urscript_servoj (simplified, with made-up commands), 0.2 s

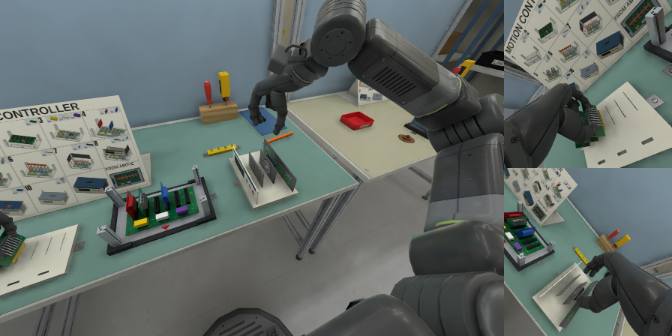R joints 106 61 -71 116 87 -85 37, 442 -219 271, 0 0 -100, 94 34 0, 46, tips 15 16 124, 24 77 125, 6 78 125, -10 40 66, -21 40 60. L joints 91 80 -92 110 60 -60 35, 480 426 72, 0 15 -99, -100 0 0, 21, tips 15 -22 124, 19 -70 126, 6 -45 63, -10 -41 57, -21 -41 52. Torso joints 272. Base. Camera 98 -31 505, 65 -29 -70, -38 -92 2
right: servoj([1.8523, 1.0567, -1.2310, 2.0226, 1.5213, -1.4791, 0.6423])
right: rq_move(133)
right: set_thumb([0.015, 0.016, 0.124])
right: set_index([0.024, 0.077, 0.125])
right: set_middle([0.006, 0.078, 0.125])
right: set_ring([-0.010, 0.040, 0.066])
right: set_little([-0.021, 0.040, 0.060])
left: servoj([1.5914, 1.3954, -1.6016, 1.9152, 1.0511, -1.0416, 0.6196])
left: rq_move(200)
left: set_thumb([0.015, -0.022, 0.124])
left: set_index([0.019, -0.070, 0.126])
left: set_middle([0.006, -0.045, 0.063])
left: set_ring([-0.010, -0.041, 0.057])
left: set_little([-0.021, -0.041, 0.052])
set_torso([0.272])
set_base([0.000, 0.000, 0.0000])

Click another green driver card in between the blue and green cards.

right: rq_move(134)
right: set_thumb([0.015, 0.017, 0.124])
left: servoj([1.5988, 1.3956, -1.5947, 1.9164, 1.0600, -1.0526, 0.6132])
left: rq_move(240)
left: set_thumb([0.020, -0.050, 0.116])
left: set_index([0.020, -0.043, 0.115])
left: set_ring([-0.010, -0.042, 0.056])
set_base([0.000, 0.000, -0.0001])
